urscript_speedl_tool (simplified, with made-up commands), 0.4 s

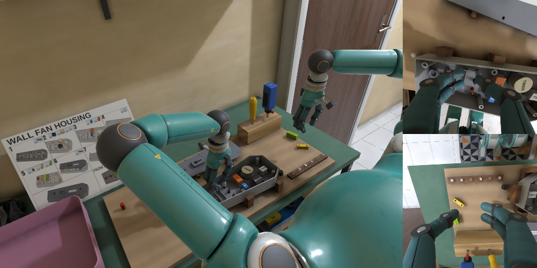R 337 563 761, -1 100 0, -85 -1 -53, 39, tips 0 -29 145, 12 28 147, -12 28 147. L 14 641 586, 0 100 1, 74 -1 67, 18, tips 0 18 145, 12 -18 147, -12 -17 146. Base. Camera 736, -5 60 80, 100 7 0

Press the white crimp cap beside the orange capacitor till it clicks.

right: speedl(in_tool([0.000, 0.000, 0.000, 0.00, 0.00, 0.00]), a=5)
right: rq_move(175)
right: set_thumb([0.000, 0.000, 0.000])
right: set_index([0.000, 0.000, 0.000])
right: set_middle([0.000, 0.000, 0.000])
left: speedl(in_tool([0.006, -0.031, -0.047, 0.01, 0.01, -0.13]), a=5)
left: rq_move(206)
left: set_thumb([0.000, -0.008, -0.003])
left: set_index([0.000, 0.000, 0.000])
left: set_middle([0.000, 0.000, 0.000])
set_base([0.000, 0.000, 0.000])
